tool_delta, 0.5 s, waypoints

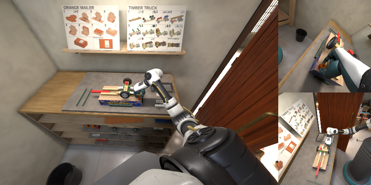R -2 570 503, 0 100 0, -100 0 5, 9, tips 16 30 125, 15 63 126, 6 44 66, -10 41 59, -21 40 53. Base. Head -33 46. Camera 689, 0 72 69, 100 0 0

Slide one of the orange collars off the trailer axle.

R500500501500500500491t500506499i501494499m500500500r500500500l501500500 B500500500
